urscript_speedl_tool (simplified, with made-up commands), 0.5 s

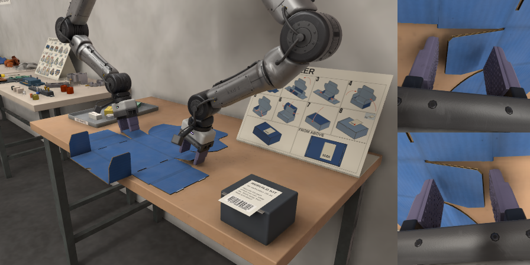R -262 383 1113, 22 95 -22, -67 31 67, 56. L -21 383 871, -22 95 22, -67 -31 67, 56. Base. Camera 409, 0 34 94, 100 0 0

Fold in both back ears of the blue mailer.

right: speedl(in_tool([0.001, -0.070, -0.043, 0.37, -0.01, 0.00]), a=5)
right: rq_move(111)
left: speedl(in_tool([0.000, 0.071, -0.043, -0.37, 0.00, 0.00]), a=5)
left: rq_move(111)
set_base([0.000, 0.000, 0.000])
